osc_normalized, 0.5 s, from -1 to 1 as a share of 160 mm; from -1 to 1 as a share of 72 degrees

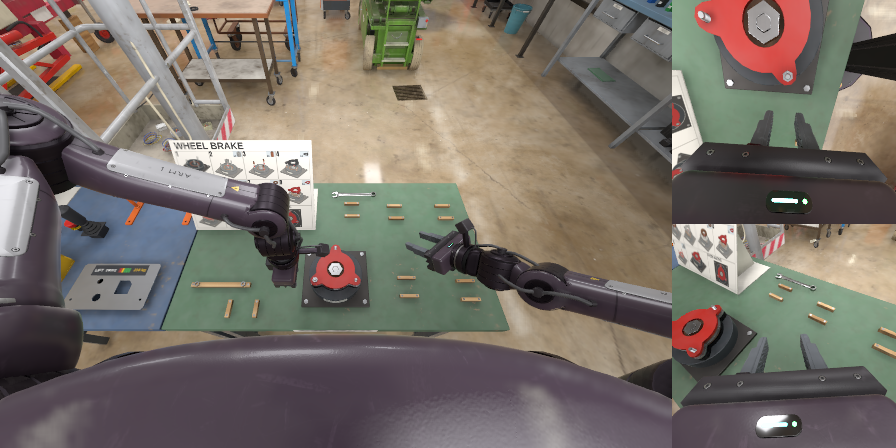R 434 -227 137, 64 50 -59, 61 -79 0, 46. L 344 113 105, 0 0 -100, -100 2 0, 31. Base. Head 0 57. Camera 125 -2 708, 54 0 -84, 0 -100 0

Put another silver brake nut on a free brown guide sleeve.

[0.000, 0.000, 0.000, 0.000, 0.000, 0.000, 0.16, 0.010, 0.313, -0.045, -0.001, 0.002, 0.768, 0.44, 0.000, 0.000, 0.000, 0.000, 0.000]
